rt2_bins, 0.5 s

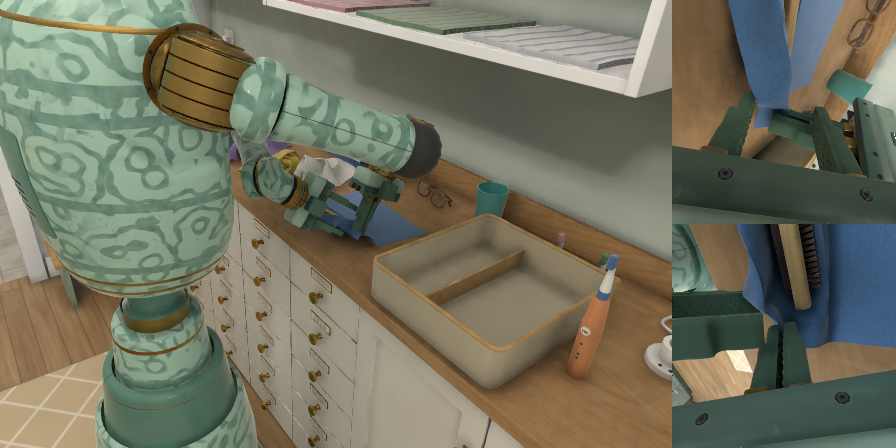R 421 -103 48, -42 1 -91, 91 0 -42, 2. L 400 -74 58, 80 -23 -56, 58 -1 82, 51. Base. Camera -200 -851 600, 52 70 -49, 81 -58 3

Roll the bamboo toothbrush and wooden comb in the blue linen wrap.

0 128 128 128 128 128 128 252 123 128 121 128 127 128 154 128 128 128
